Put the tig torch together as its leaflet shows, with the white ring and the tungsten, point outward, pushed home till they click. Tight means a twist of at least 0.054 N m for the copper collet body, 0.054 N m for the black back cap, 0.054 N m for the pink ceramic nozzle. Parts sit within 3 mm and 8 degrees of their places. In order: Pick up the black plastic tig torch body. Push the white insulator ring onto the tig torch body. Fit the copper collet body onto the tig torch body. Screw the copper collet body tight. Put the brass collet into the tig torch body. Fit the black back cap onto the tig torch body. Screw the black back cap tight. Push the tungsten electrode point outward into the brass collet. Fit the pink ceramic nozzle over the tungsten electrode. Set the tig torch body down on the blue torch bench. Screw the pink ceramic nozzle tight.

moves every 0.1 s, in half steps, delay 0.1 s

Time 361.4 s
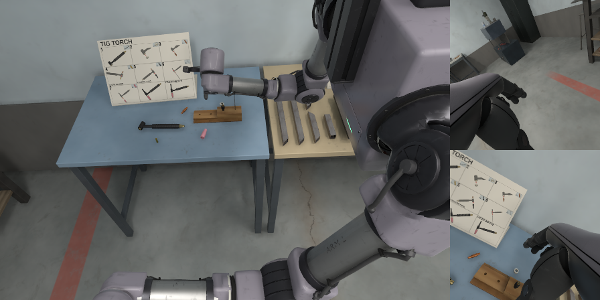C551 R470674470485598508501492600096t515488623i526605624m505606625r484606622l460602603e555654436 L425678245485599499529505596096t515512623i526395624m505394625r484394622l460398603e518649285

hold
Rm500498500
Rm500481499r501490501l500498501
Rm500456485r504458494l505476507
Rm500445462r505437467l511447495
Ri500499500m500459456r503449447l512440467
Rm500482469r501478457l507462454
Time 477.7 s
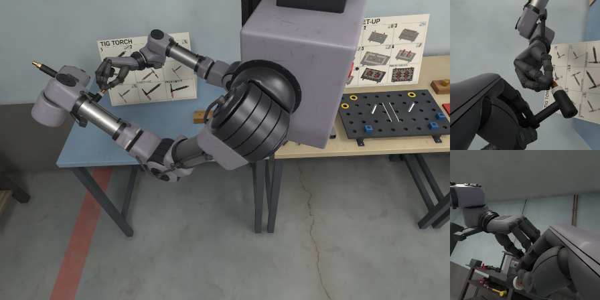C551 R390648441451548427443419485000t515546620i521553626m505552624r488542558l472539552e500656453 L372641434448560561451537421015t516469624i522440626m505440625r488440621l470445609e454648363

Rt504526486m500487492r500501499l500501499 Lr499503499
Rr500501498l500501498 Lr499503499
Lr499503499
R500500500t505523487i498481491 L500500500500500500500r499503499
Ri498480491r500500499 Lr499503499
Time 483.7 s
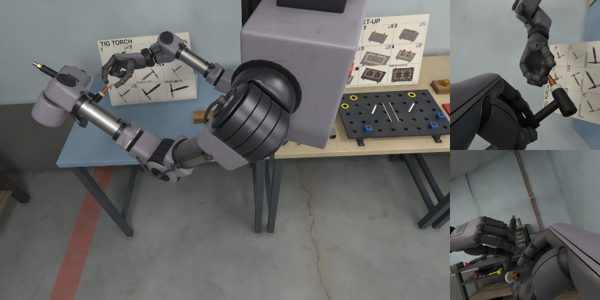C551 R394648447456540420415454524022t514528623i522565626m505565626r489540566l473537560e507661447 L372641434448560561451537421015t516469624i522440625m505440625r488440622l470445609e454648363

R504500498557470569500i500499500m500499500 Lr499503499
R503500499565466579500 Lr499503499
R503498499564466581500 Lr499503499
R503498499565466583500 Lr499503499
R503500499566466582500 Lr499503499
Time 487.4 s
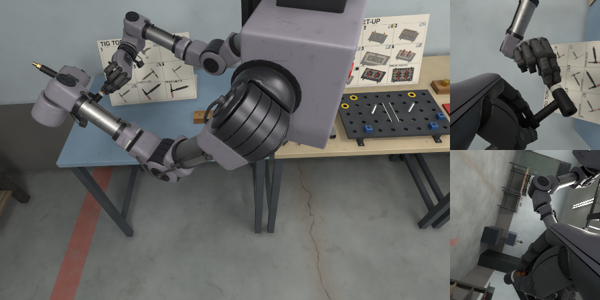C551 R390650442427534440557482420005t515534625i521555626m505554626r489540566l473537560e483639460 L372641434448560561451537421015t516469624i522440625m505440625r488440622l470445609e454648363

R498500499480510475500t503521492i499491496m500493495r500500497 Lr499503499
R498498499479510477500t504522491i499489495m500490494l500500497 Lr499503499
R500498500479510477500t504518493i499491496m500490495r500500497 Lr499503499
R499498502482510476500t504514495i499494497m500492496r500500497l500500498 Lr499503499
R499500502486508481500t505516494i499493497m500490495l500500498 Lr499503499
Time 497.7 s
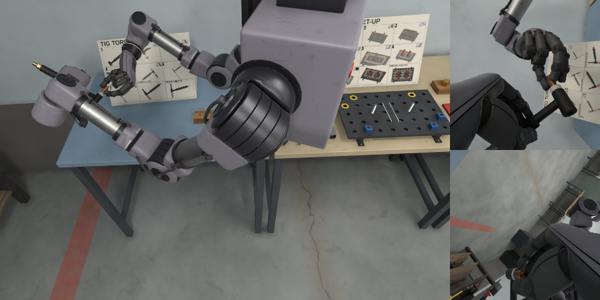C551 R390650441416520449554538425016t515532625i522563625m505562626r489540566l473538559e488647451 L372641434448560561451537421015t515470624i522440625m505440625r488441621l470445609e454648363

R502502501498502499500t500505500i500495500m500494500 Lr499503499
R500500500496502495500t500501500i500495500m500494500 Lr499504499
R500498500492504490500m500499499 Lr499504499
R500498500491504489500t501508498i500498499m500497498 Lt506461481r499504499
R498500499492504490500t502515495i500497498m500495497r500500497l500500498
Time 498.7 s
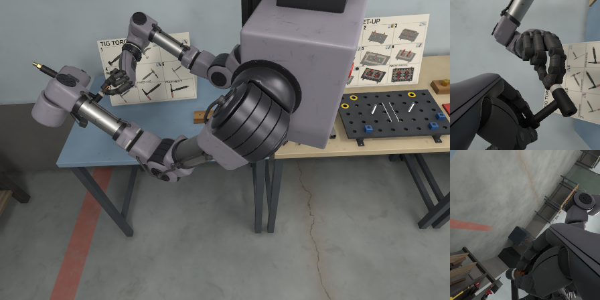C551 R390650441416521450554531422005t515536625i521557625m505556626r489540562l473538556e488647452 L373641434448560561451537421015t516470624i522440625m505440625r488441622l470445609e454648363

R500500500498500499500t501511496i500497499m500493497r500500497l500500498 Lr499505498
R500498500493504493500l500501498 Lr499504498
R499498502487508484500r500501497l500501498 Lr499504499
R498498499483510479500l500501498 Lr499503499
R498498499481510478500 Lr499503499
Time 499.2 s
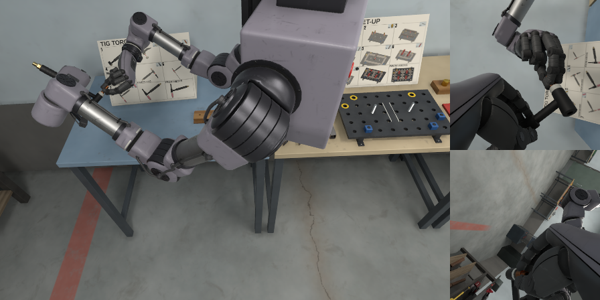C551 R390650441416524451554524419006t514536625i521556625m505556626r488541558l473539553e488647453 L372641434448560561451537421015t516470624i522440625m505440625r488441621l470445609e454648363

R500498500481510478500t503512496r500501499l500501499 Lr499504499
R500498500483510479500 Lr499504499
R500500500490506486500 Lr499504499
R500500500496502495500 Lr499504498
Lr499505498
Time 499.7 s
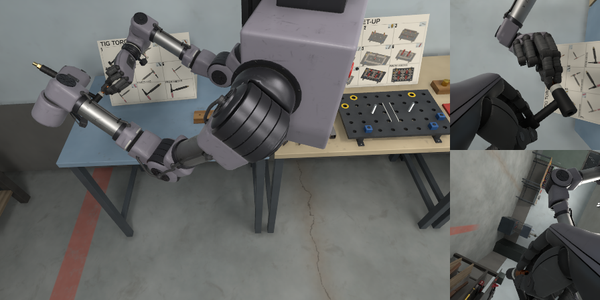C551 R390650441418532454549501413005t515536624i521557625m505556626r488542556l472540551e489647454 L372641434448560561451537421015t515470624i522440625m505440625r488441622l470445609e454648363

Lr499504498
R500500500498502499500 Lr499504499
R500500500494504494500 Lr499503499
R499500502490506486500 Lr499503499
R499498502483508479500 Lr499504499
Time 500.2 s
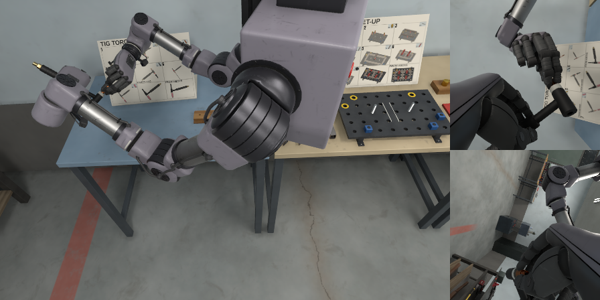C551 R390650441418534454548496412005t515536624i521557625m505556626r488542556l472540551e489647454 L373641434448560561451537421015t515470624i522440625m505440625r488441622l470445609e454648363

R500498500480510475500 Lr499504499
R500498500481510478500 Lr499504499
R498498499485508483500 Lr499504498
R498498499487508484500t503513496i500495498m500492496r500501500l500501499 Lr499504498
R500500500487508484500 Li498521491r499504498
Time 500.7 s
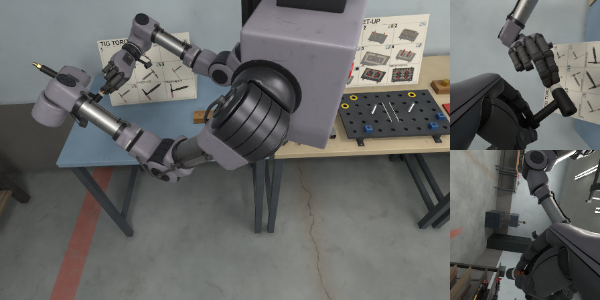C551 R390650441422542454538473411004t514537624i521557625m505555626r488542556l472540551e489647455 L372641434448560561451537421015t515470624i522440625m505440625r488441622l470445609e454648363

R499500502487508484500t503512497m500494497 Lr499503499
R499498502486508481500t504513496m500493497 Lr499503499
R500498500486508481500t505515495i500494498m500492496 Lr499503499
R500500500487508484500 Lr499504499
R499500502487506484500 Lr499504499
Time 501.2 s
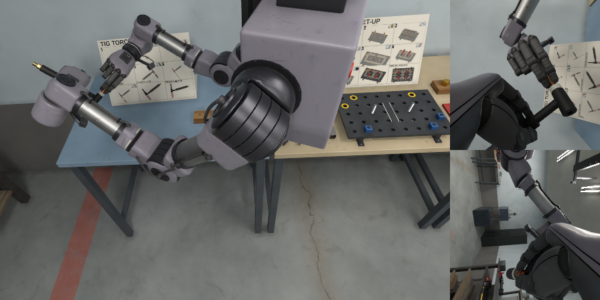C551 R390650441426549453525456414004t513537624i521556625m505555625r488543556l472541550e490648456 L372641434448560561451537421015t515470624i522440625m505440625r488441621l470445609e454648363

R499498502487506484500 Lr499504499
R500500500502500501500 Lr499504498
Lr499504498
Lr499504499
Lr499503499
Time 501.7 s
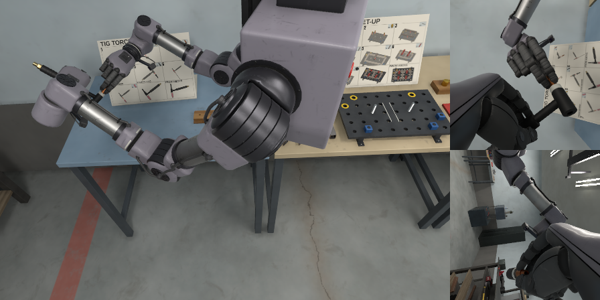C551 R390650441427550453522452415004t513537624i521557625m505555625r488543556l472541550e490648456 L373641434448560561451537421015t515470624i522440625m505440625r488441622l470445609e454648363

Lr499504499
Rt507516494 Lr499504498
R500500500497502498500t508524490i499489496m500488494l500500501 Lr499504498
R499500502496502495500t508526488i499487495m500487493 Lr499504499
R499500502494504491500 Lr499503499
R500500500501500503500 Lr499503499
Rt507525489 Lr499504499
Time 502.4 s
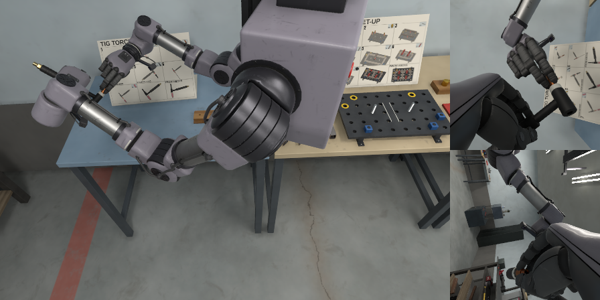C551 R390650441428551452520449416002t514538624i521557625m505554625r488543556l472541551e491648456 L372641434448560561451537421015t515470624i522440625m505440625r488441622l470445609e454648363

Lr499504499
Lr499504499
R500500500 Lr499505498
Rt504515494i499492497m500493496 Lr499505498
R500500500503500499500t501503499i500499499m500499499 Lr499505498
R499502502t500499500i500501500m500501500 Lr499504499
R499500502503500502500 Lr499504499
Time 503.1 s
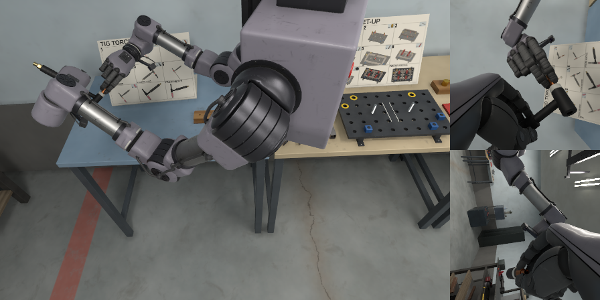C551 R390650441428550453522452415004t514537624i521558625m505554625r488543556l472541551e490648456 L373641434448560561451537421015t515470624i522440625m505440625r488441622l470445609e454648363

R500500500503500502500t501500500i500501500m500501500 Lr499504499
R501500498503500502500t501500500m500501500 Lr499505498
R502500501502500504500t500497500i500504500m500504500
R502500504t500492500i501508500m500511500r500498504l500498503
R507498507t501490500i501508500m500513500r500497506l501498505 Lr499504499
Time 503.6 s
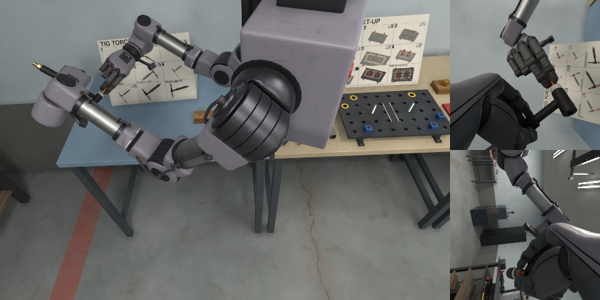C551 R390650441426549454524455414010t514534624i522562625m505558625r488543556l472540551e491648456 L372641434448560561451537421015t515470624i522440625m505440625r488441622l470445609e454648363

R511492512t501494500i500504500m500508500r500497507l501498506 Lr499504499
R517490521t500498500i500499500m500502500r500499506
R523488530t500501500i500498500m500498500l500499503
R527486535
R525486531r500500501
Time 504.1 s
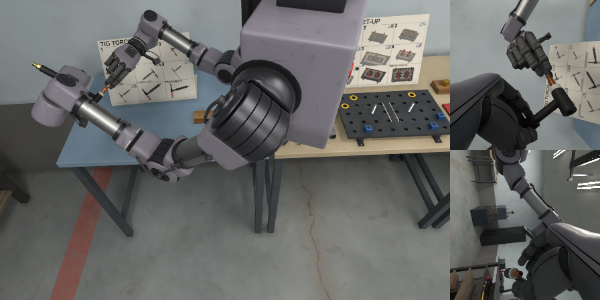C551 R395648447426549454523455414024t515527624i522566625m505567625r489540565l473538558e494649459 L372641434448560561451537421015t516470624i522440625m505440625r488441622l470445609e454648363

R518490524 L500500500
hold
hold
R500500500
R500500500
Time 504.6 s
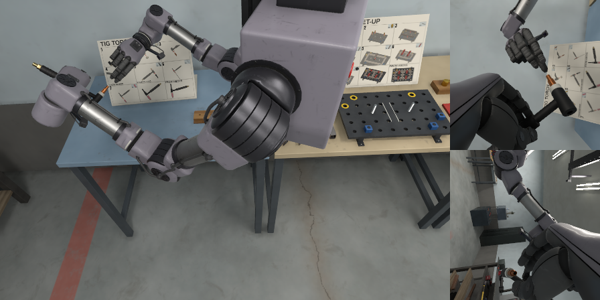C551 R398646451426549454524455414023t515528624i522566625m505566625r489540566l473537559e497650464 L372641434448560561451537421015t516470624i522440625m505440625r488441622l470445609e454648363

Ri500501500
Rt500493501i501509502m500494496
Rt500479502i502523503m500482481
Rt500467500i503532500m500479464
Rt500468497i503529497m500487460
Rm500495473
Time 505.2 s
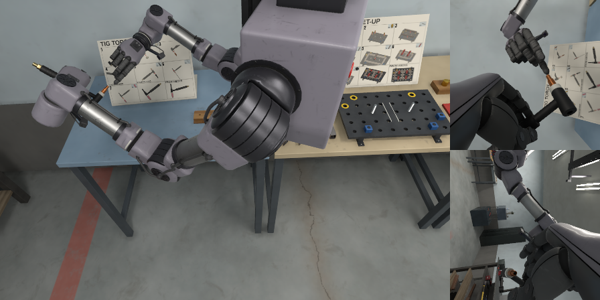C551 R398646451426549454524455414044t515509626i524588628m505548605r489540566l473537559e497650464 L372641434448560561451537421015t516470624i522440625m505440625r488441622l470445609e454648363

Rt500490498
Rm500499494
Rm500500496
hold
R500504500t500508502i500497501 L493502496497496501500
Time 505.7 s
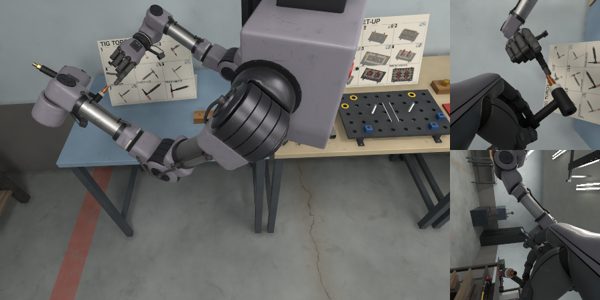C551 R398646451426549454524455414072t515488623i526605625m505543575r489540566l473537559e497650464 L372641434448560561451537421015t516470624i522440625m505440625r488441622l470445609e454648363

R499514502501502498500t500511501i499494501 L477510485493488503500
R501524503501504498500t500513501i499491501 L460516474489478505500
R501526503501504498500t500511497i499490500 L444518461485470509500
R501528503501504498500t500511492i499490499 L436520448481464514500
R499526502501504498500t500511488i499490494 L429518434479458517500r499505498
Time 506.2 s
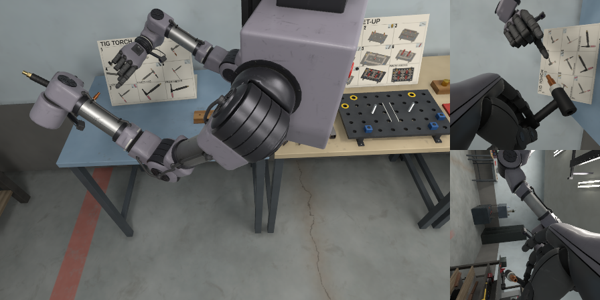C551 R399650452426551456521455413052t515502624i525595626m505543575r489540566l473537559e498651463 L364645428437562547462529412015t516470624i522440625m505440625r488441622l470445609e454648363

R501528503502506497500t500510487i499490490 L426514420474454521500r499505498
R501526503t500510491i499491486 L427502414472452525500r499504498
R502528501501504498500t500510496i499491490 L432490407470452531500
R503534502502506497500t500510498i499491494 L440476403467454536500r499504499
R505540503502506497500t500506499i499490498 L450460402463456538500r499503499
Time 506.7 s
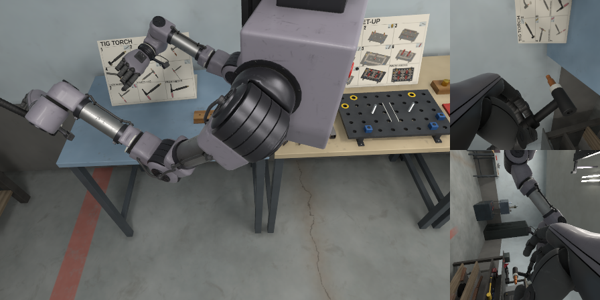C551 R399658452425552459517456412026t515519609i524578611m505543575r489540566l473537559e500653462 L343646405414552502499502400015t516469624i522440625m505440625r488441621l470445609e454649362

R504542505502506497500t500503500i499490500 L460444409462458542500r499503499
R504542505502508497500i499495500 L467432419459462547500r499504499
R508544503504508498500i499495500 L481422435455470550500r499504499
R508544503505506496500 L492416461459478552500r499504499
R508546503505506496500t500502500 L498410496463492557500r499504498
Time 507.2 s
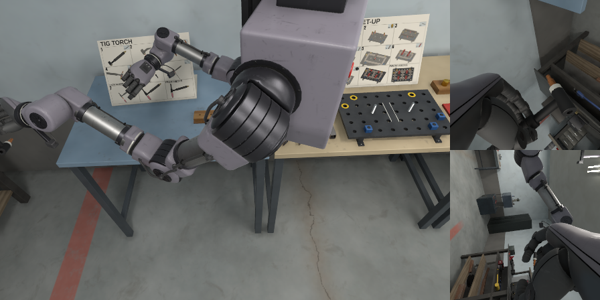C551 R400670453424556466509457410014t515525609i523566610m505543575r489540566l473537559e504657459 L332629380409507459538475411015t516469624i522440625m505440625r488441622l470445609e455649363

R509546504504508498500t500503500 L505416529470506557500r499504498
R512546503505508496500t500500499i500499499 L511430553479520553500r499504498
R511542502505506496500t501505498i500494497m500500498r500500499l500500499 L516448563486526546500r499503499
R506530502t500502500i500501500m500500499r500500501l500500501 L518462553492526533500
R506520502501502498500t501504499i500497499m500500499r500500499l500501500 L517476540496522524500e509502511
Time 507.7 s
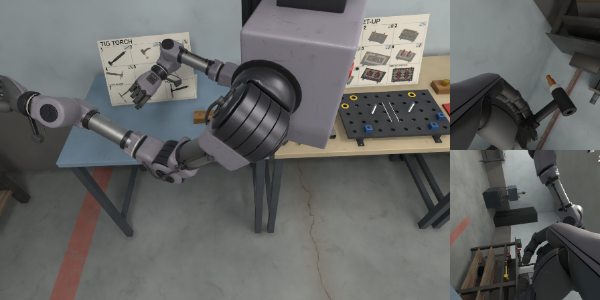C551 R403682455424560473502461408010t515528608i522562609m505543574r489540566l473537559e508660457 L334607388417454469545477413015t516469624i522440625m505440625r488441621l470445609e456650362

R506516502502502497500t499500501i500503502m500500501r500500501l500500501 L517480533498518521500
R503516502t500499501i500502501 L517480533498516521500
R503516499501502498500 L515482532497516519500
R507522500504504498500t500499500 L530476546492522526500
R513538502505506496500 L558468572485534541500
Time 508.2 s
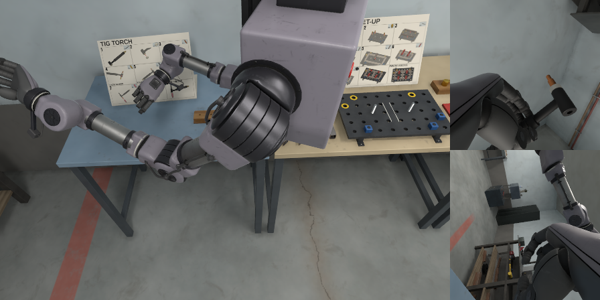C551 R404688455425561475500462407009t516529609i522563610m505543574r489540566l473537560e510661456 L339600399424437484533483407015t516469624i522440625m505440625r488441621l470445609e458651364

R516546501505506496500 L578474589476540547500
R518544502505504496500 L583490596469538544500
R518546502507504497500 L583510596462536540500
R518546502507504497500 L581530594455536535500
R519542500505504496500 L571550588452530529500
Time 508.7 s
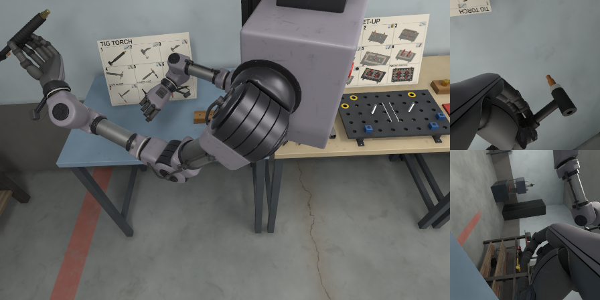C551 R409700456426565482495467406009t515529608i522563610m505543574r489540566l473537560e514663454 L361595424454414524510469406015t516469624i522440625m505440625r488441621l470445609e459651364

R518540502505504496500 L560564580451524523500
R518538502505504496500 L552576573449520519500i498522490r499503499
R517538499505504496500 L548586565448520516500r499503499
R516536498505504496500 L543594555448518514500r499503499
R513532502505502496500 L539600547447518511500r499503499
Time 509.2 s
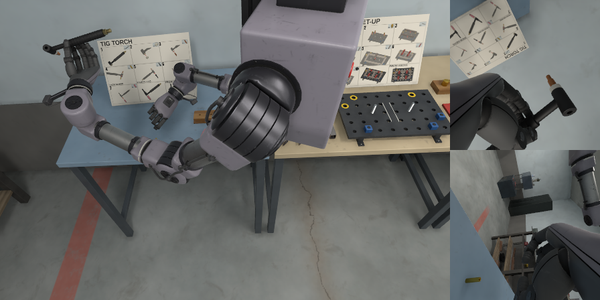C551 R414711456428568487490472405009t515529608i522563610m505543574r489540566l473537560e518665451 L379614447482429568501431427015t516469624i522440625m505440625r488441621l470445609e459652363

R513530502505502496500 L536604536448518506500r499503499
R512528500504502498500 L535608528448516506500r499503499
R508526498504502498500 L532612516447514504500r499503499
R504522501 L530612505448514502500r499503499
R500518500503502499500 L527606496451512501500r499503499
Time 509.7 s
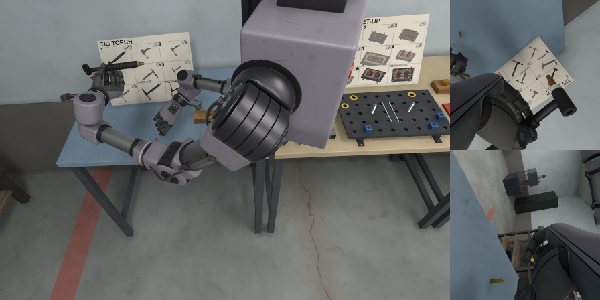C551 R417719456430571492487476404009t515529608i522563610m505543574r489540566l473537560e520666450 L390645457499468595498405468015t516469624i522440625m505440625r488440621l470445609e459652363

R496516499 L522598488452510500500r499503499
R491512499 L520586484458510499500r499503499
R488508500 L514568483466508497500r499503499
R491508499 L511554483472504498500r499503499
R494508498 L508544484477502499500r499503499
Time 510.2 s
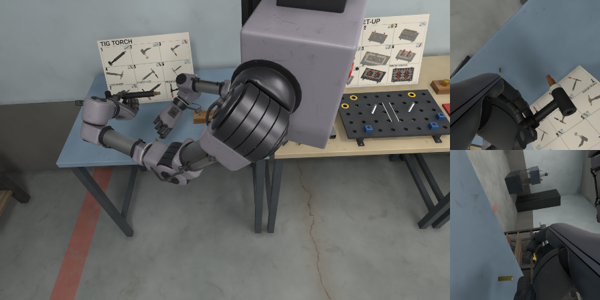C551 R416723456430571493486477404009t515529608i522563610m505543574r489540566l473537560e517665450 L397672453508508599497400508015t516469624i522440625m505440625r488440621l470445609e459652363

R494506498 L508530488484502499500r499503499
R496502499 Lr499503499
L500502500r499503499
Lr499503499
Lr499503499
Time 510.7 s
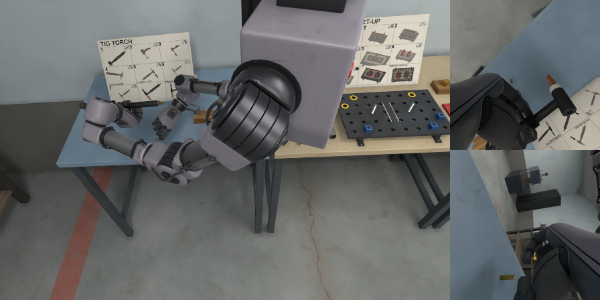C551 R414725456430571493486477404009t515529608i522563610m505543574r489540566l473537560e516664450 L398679451510520598497402520015t516469624i522440625m505440625r488440621l470445609e460652363

Lr499503499
Lr499503499
R496504499 Lr499503499
R491510499 Lr499503499
R485514497 Lr499503499
R481516497 Lr499503499
R481518497 Lr499503499
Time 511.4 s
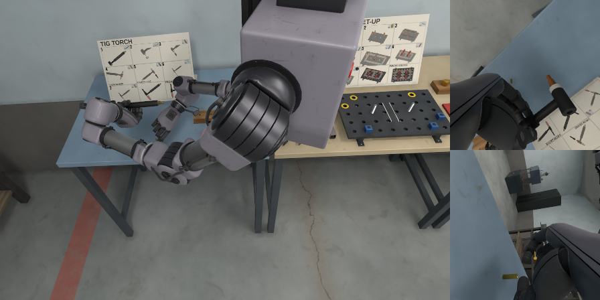C551 R413727456430571493487477404009t515529608i522563610m505543574r489540566l473537560e513663451 L398679451510520598497402520015t516469624i522440625m505440625r488440621l470445609e460652363

R482518498 Lr499503499
R487516498 Lr499503499
R489512498 Lr499503499
R492508497 Lr499503499
R493506500 Lr499503499
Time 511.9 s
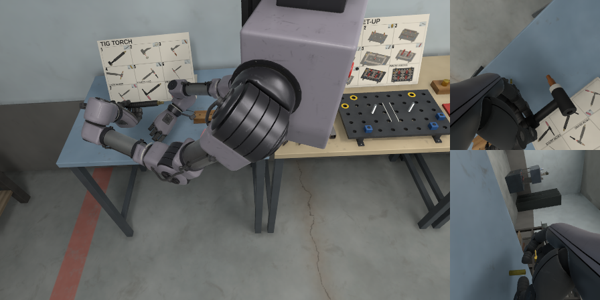C551 R408731455430571493487477404009t515529608i522563610m505543574r489540566l473537560e505659453 L398679451509520598497402520015t516469624i522440625m505440625r488440621l470445609e460652363

R496504499 Lr499503499
Lr499503499
Lr499503499
Lr499503499
Rt500502500i500498500 Lr499503499
Rt500506500i500495500 Lr499503499
